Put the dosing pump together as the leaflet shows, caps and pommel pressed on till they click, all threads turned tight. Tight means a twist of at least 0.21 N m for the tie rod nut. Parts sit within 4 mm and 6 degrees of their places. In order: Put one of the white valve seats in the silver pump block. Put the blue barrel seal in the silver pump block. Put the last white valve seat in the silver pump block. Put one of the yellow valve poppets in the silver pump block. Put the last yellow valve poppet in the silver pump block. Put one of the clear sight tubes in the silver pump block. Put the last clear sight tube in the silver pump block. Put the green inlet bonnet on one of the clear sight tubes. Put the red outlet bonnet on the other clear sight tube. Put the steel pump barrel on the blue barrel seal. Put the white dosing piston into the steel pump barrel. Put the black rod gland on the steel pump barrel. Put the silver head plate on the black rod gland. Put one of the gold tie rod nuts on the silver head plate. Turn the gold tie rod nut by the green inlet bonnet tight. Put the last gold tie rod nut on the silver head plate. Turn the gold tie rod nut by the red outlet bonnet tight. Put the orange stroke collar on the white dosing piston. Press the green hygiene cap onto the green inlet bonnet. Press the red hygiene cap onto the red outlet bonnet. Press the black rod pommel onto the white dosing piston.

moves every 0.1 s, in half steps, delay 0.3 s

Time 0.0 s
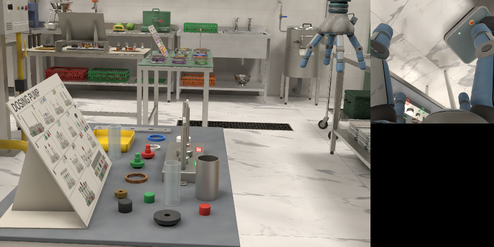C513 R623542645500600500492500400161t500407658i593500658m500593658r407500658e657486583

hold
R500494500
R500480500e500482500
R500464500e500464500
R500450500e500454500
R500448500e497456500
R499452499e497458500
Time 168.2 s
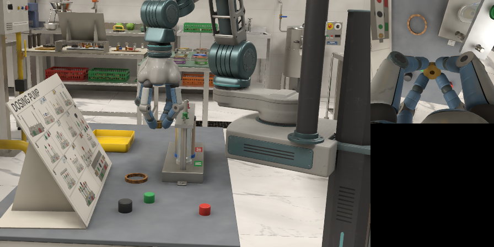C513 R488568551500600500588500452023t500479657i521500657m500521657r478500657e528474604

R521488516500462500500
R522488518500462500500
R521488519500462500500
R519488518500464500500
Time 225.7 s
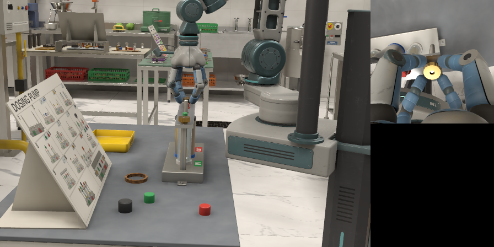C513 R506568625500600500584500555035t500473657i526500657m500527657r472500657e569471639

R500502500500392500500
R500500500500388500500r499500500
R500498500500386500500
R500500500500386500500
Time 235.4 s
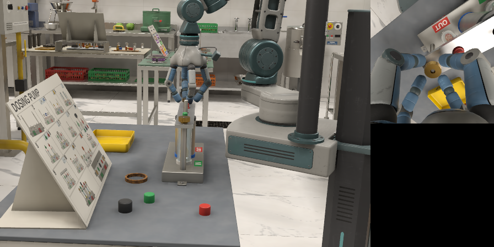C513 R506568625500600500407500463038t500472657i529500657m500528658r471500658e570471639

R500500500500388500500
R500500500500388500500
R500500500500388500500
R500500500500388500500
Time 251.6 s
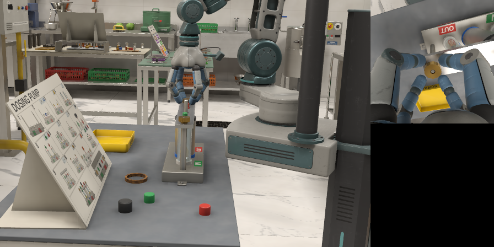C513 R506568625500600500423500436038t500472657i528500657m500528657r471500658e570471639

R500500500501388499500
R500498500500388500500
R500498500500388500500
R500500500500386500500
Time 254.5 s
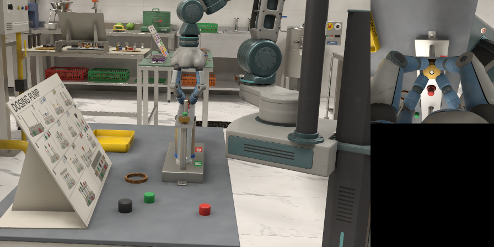C513 R507569625500600500561500421024t500478656i520500657m500522657r477500657e570471639

R499498501503614500500e496496504
R499498501501612499500
R499498501500612500500
R497498503500614500500
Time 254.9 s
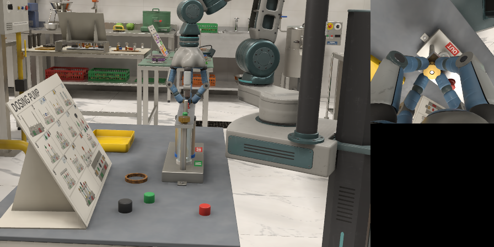C513 R507569625500600500472500404024t500479656i520500657m500521657r478500657e570471639

R500498503501614501500
R500498503501614501500
R500498503500614500500
R500498503500612500500i482501491m501483492
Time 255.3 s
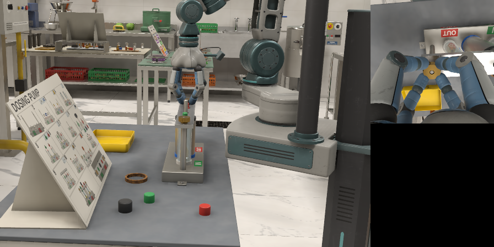C513 R506569625501600500410501456024t500479656i520500657m500521656r478500657e569471639

R500498503501612501500
R501498504501614501500
R501498504500604500500i482501491m501483492
R501498504500584500500i482501491m501483492
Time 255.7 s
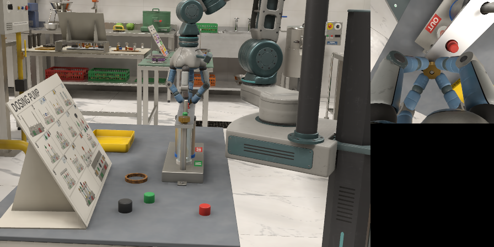C513 R506569625501600500407500537024t500479656i520500657m500521656r478500657e569471639

R503498503500566500500i482501491m502483492
R503498503500554500500i482501491m502483492
R503498503500548500500i482501491m502483492
R501498501500546500500i482501491m502483492
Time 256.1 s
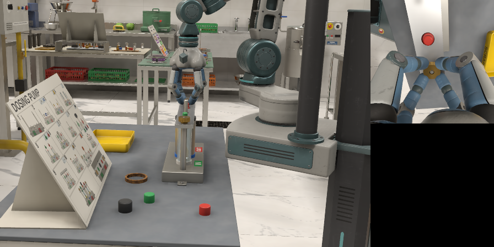C513 R506569625500600500452500588024t500478656i520500657m500521657r478500657e569471639

R501498501500546500500i482501491m502483492
R501498501500548500500i482501491m502483492
R501498501500548500500i482501491m502483492
R501498501500548500500i482501491m502483492
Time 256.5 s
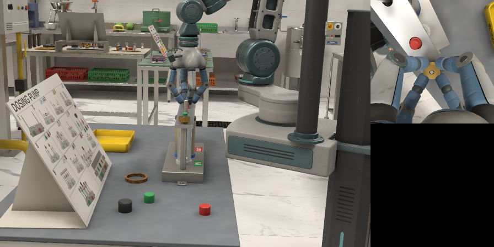C513 R506569625500600500482500598024t500479656i520500657m500521657r478500657e569471638

R501498501500536500500i482501491m502483492
R501498501500518500500i482501491m502483492
Ri482501491m502484492
Ri482501491m502484492
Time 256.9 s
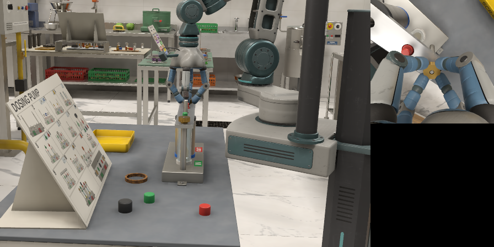C513 R506569625500600500521500598024t500478656i520500657m500521657r478500657e570472638

Ri482501491m503484492
R501498501500508500500t500511494i480501489m503482490r520501490
R501498501500518500500i479501489m503481490
R501498501500526500500m503481490e497494506
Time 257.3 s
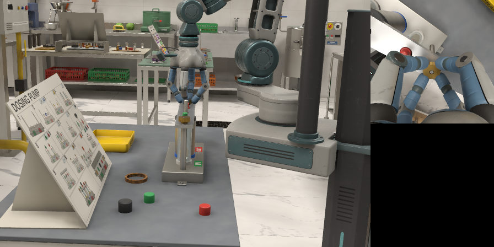C513 R506569625500600500524500597024t500478656i520500657m500521657r478500657e570472638

R501498501501530499500m503481490
R503498500500524500500m503481490
R500498500500512500500m503482491
Rm503482490
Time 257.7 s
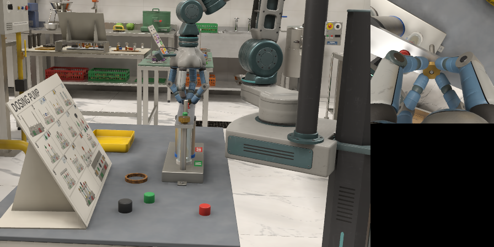C513 R506569625500600500539500592024t500478656i521500657m500520657r478500657e569471639

Rt501512495m503482490
Rm503482490
Rt500506498i489500495m502490496r510500496
Rt500500499i501500500m500500501r501500500
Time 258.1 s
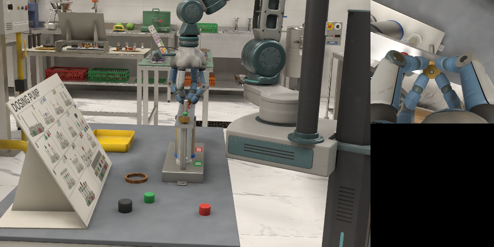C513 R506569625500600501543499590024t500478656i520500657m500520657r478500657e569471639

Rt500498500i502500500m500502500r498500500
Rt500496500i504500500m500504500r496500500
Rm500503499
hold
Ri504500500m500503500r498500500
Rm500503501r498500500
R500494500t500499501m500503501
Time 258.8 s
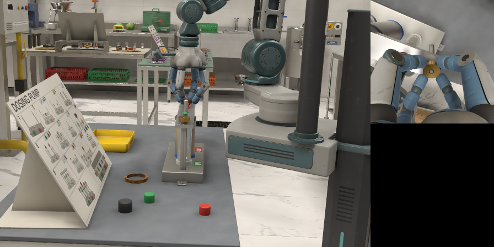C513 R506569626500600500544500590032t500473656i525500657m500525657r474500657e569471639

R500480500
R497464500t500499501
R494448500500498500500t500499500m500501500
R474456502500490500500
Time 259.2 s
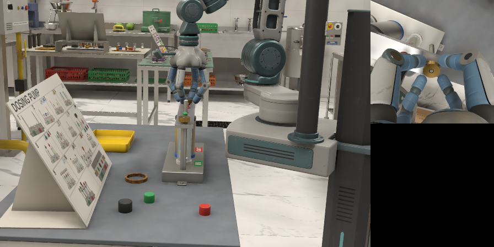C513 R506567625500600500544500590036t500472657i528500657m500527658r472500657e570471639

R443482507500478500500
R416510510501468499500
R405530512501464499500
R402540512500462500500
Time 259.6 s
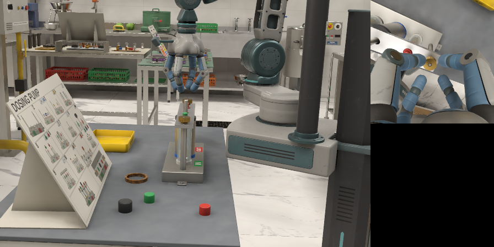C513 R500559626500600500537500593038t500471657i528500657m500528658r472500657e568471638

R400544514499462501500
R399544512500462503500
R399544512500460503500
R399544512500460503500
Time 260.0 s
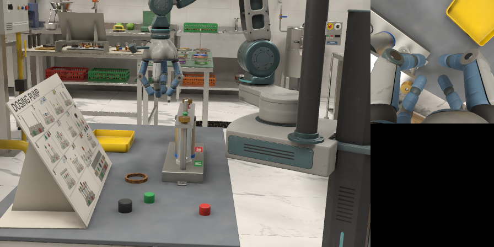C513 R483565628501600500513500599038t500471657i528500657m500528658r472500657e551472636

R399544512501462501500
R399544512501462501500
R401544511500460503500
R401544511500460503500
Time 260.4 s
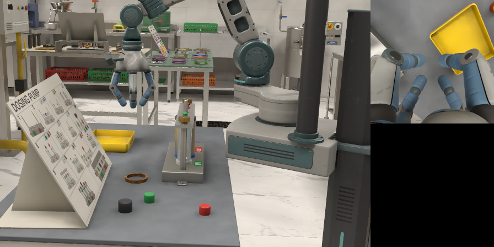C513 R459575631501600500481501598038t500471657i528500657m500528658r472500657e523479634

R399542512500462503500
R401542511501464504500e421568497
R406540511501464504500
R419536510500468503500
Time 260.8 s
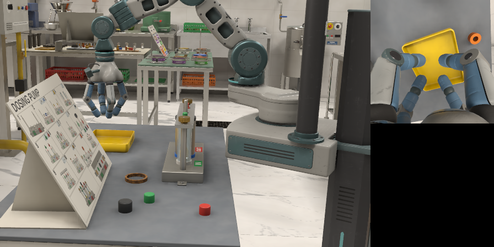C513 R437584634502600499454501589038t500471657i528500657m500528658r472500657e503491633

R430530508500474503500
R447524505501480501500
R463516504501484501500
R476510501500490503500
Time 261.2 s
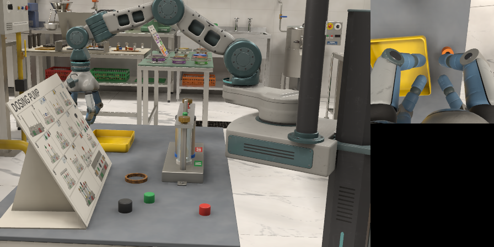C513 R420592636501600499435501576038t500471657i528500657m500528658r472500657e488505632

hold
R499500501
hold
hold
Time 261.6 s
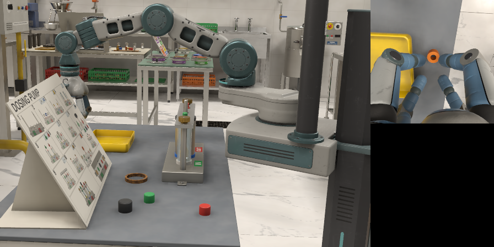C513 R414595637500600499429501571038t500471657i528500657m500528658r472500657e483510631

R500510500
R499520499
R500534497
R499542496501498501500
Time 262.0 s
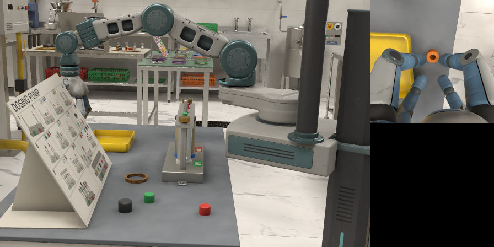C513 R414595637500600500429500571038t500471657i528500657m500528658r472500657e483511631

R500544497
R500540497
R499532499
R499520499
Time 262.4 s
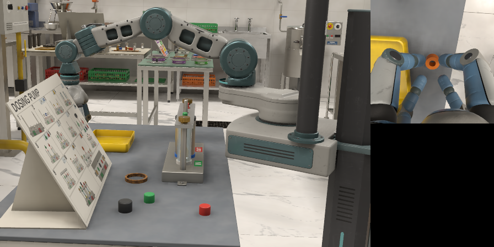C513 R414603636500600500429500570038t500471657i528500657m500528658r472500657e482514630

R500510500
hold
R500500500
Rt500504500i495500500m500495500r505500500
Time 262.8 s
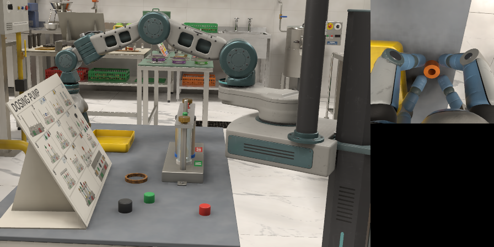C513 R414608636500600500429500570038t500471657i528500657m500528658r472500657e481516630

hold
Rt500504500i495500500m500495500r505500500
Rt500504500i495500500m500495500r505500500
Rt500504500i495500500m500495500r505500500
Rt500504500i495500500m500495500r505500500
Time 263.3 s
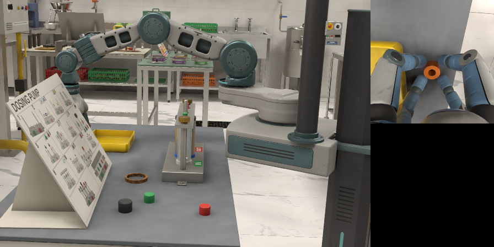C513 R414608636499600500429500570031t500475657i524500658m500525658r476500657e481516630

Rt500501500i498500499m500498499r502500499
Rt500503499i493500497m500494497r506500497
Rt500506496i489500494m500489494r511500494
Rt500508496i487500494m500487494r513500494
Rm500488494
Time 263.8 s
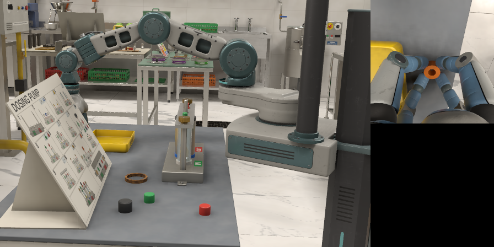C513 R414608636499600500429500570025t500478658i522500658m500521658r478500658e481516630

Ri488500494
Rt500506497
hold
hold
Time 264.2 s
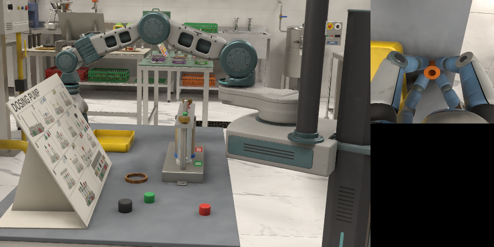C513 R414608636499600500429500570023t500479657i521500657m500520657r479500657e481516630

R500486500
R501472499501498499500
R511460495501494499500
R524454488500488500500
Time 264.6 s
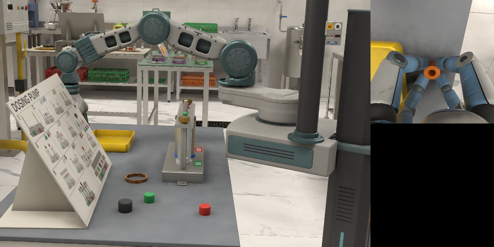C513 R414608636500600500429500570023t500478656i521500657m500520657r479500657e481516630

R546454482500480500500e544450503
R563458474500472500500e557446502
R573460467499466499500
R578458463499462499500
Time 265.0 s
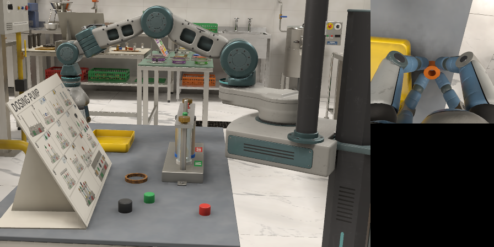C513 R417600634499600501424499565023t500478656i521500657m500520657r479500657e487507630

R579458462499460499500
R582460462500462497500
R580460463500462497500
R580458463499462499500
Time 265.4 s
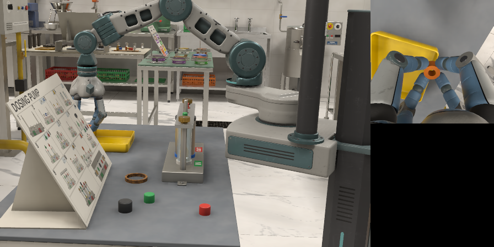C513 R433591627499600501410499544023t500478656i520500657m500520657r479500657e502495629

R580458463499462499500
R580458463500462497500
R580460463500462497500
R580460463500462497500
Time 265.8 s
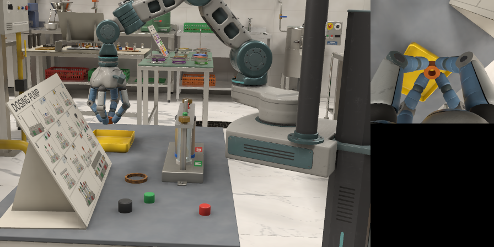C513 R450582619498600500402498517023t500478656i520500657m500520657r479500657e517484628

R580458463500462497500
R578458463500462497500
R579458462499462499500
R580460463499460499500
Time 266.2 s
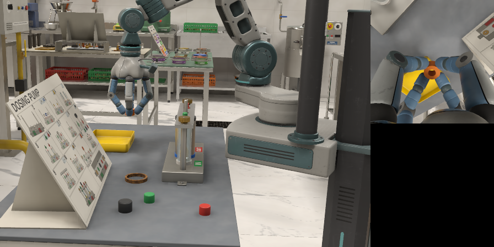C513 R465575612499600500400499493023t500478656i520500657m500520657r479500657e529478628

R580460463500460497500
R578460463500462497500
R573460464500464497500
R569464468500468497500
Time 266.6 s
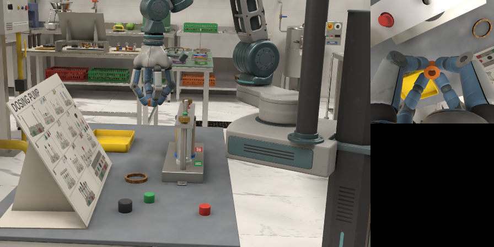C513 R485565604498600500408498461023t500478656i520500657m500520657r479500657e548472631

R557474474500472497500
R543484479500478497500
R526502487499488499500
R510516493499494499500
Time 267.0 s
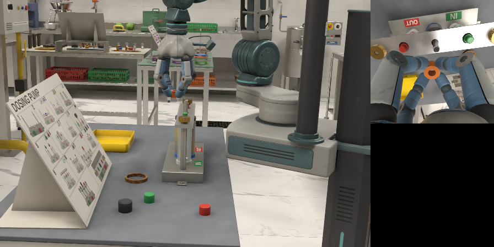C513 R498558597499600500419499442023t500478656i520500657m500520657r479500657e557471635

R501514499
hold
Rt500506498i488499495m500489495r513499494
hold
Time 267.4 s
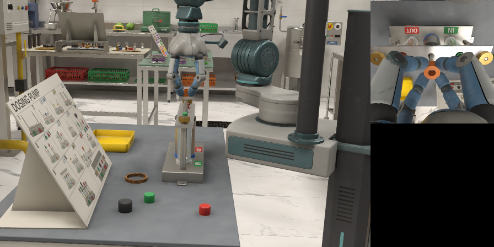C513 R505557594499600500426499433023t500478656i520500657m500520657r479500657e560471637

R500500500
R500502500
R501504501
R501508501
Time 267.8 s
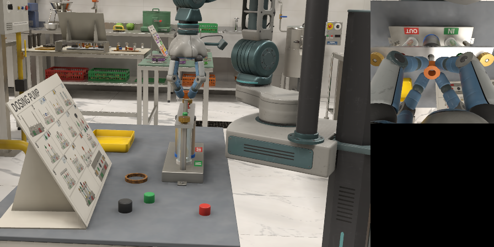C513 R505558594500600500426499433023t500478657i521500657m500520657r479500657e559471636

R501510501
R500510500
R500510500
R500510500i488499494r513499494
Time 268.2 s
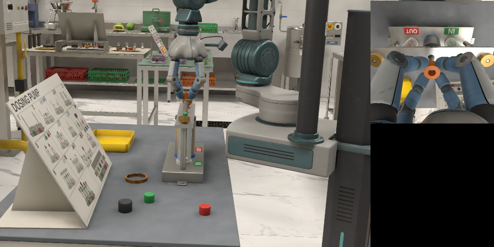C513 R505559594500600499426499433023t500478657i521500657m500520657r479500657e559471636

R500510500
R500510500
R500510500
R500510500
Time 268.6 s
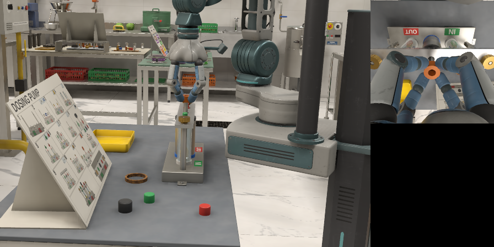C513 R505561594500600500426499433023t500478657i521500657m500520657r479500657e558471636

R500510500i488499494r513499494
R500510500i488499494r513499493
R500510500i488499494r513499493
R500510500i488499494r513499494
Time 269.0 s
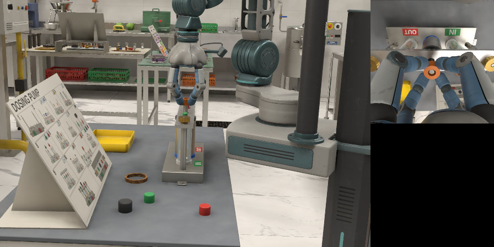C513 R505564594500600500426499433023t500478657i521500657m500520657r479500657e558471635

R500510500i488499494r512499494
R500510500i488499494r512499494
R500510500i488499494r512499494
R500510500i488499494r513499494
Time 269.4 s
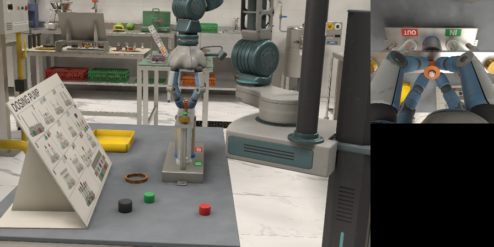C513 R505566594500600500426499433023t500478657i521500657m500520657r479500657e557471635

R500510500i488499494r513499494
R500508500i488498494r513498494
Ri488498494r512498494
R500502500i488498494r512498494
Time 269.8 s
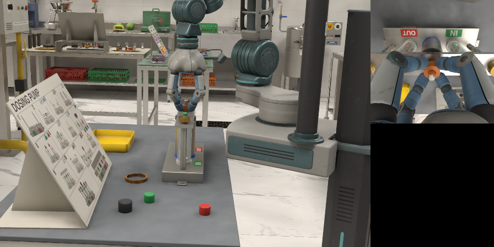C513 R505568594500600500426500433023t500478657i521500657m500520657r479500657e556471634

Ri488498494r512498494
Ri488498494r513498494
Ri488498494r513498494
Rt500505498i491499496m500492496r509499496
Rt500502500i497500499m500497499r503500499
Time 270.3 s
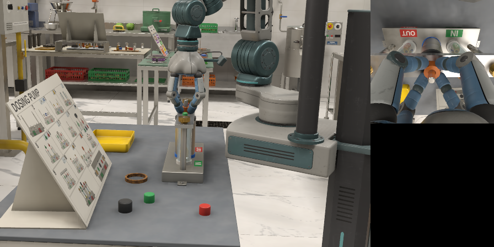C513 R505569594500600500426499433024t500478657i522500657m500521657r478500657e556471634

Rt500499500i501500500m500501500r499500500
Rt500497500i503500500m500503500r497500500
Rt500496500i504500500m500504500r496500500
hold
Ri503500500m500504500r497500500
Rt500499500i502500500m500503500r498500500
R500498500t500499500i502500500r498500500
R500488500
R500476500t500499500m500501500
R500460497
R496452490e511498500
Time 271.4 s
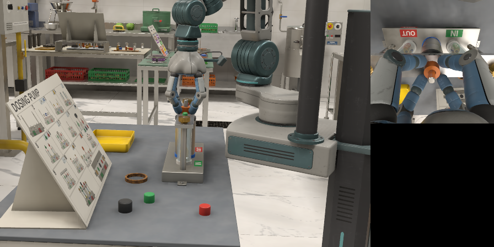C513 R505569594500600500426499433034t500473657i527500657m500527657r473500657e556471634

R490456466
R482468440
R472490417
R468510407
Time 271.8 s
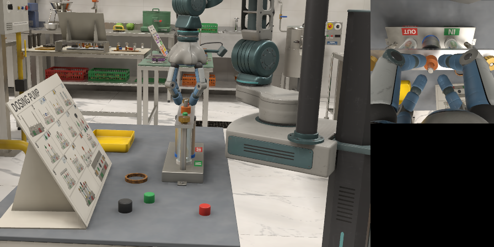C513 R504560593499600499426499433036t500473657i527500657m500527657r473500657e557471634

R468518404
R468518404
R469518403
R469518403
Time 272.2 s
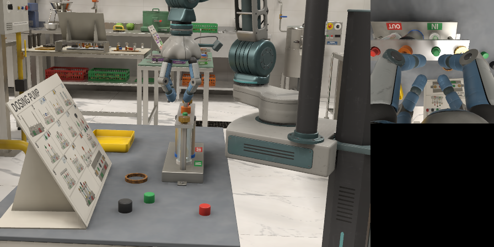C513 R498559575500600500426500433036t500473657i527500657m500527657r473500657e544472623

R469518403
R469520406500500500500
R469524406
R470534410
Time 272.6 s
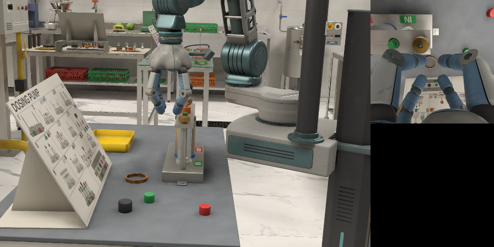C513 R492563554500600500426500433036t500473657i527500657m500527657r473500657e531476607

R476552421e464540432
R479568437
R486578458
R492580477
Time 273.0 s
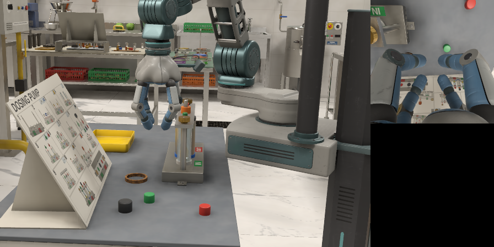C513 R485569534501600501426501433036t500473657i527500657m500527657r473500657e521483590

R497572494
R500560503
R500544503
R500530503
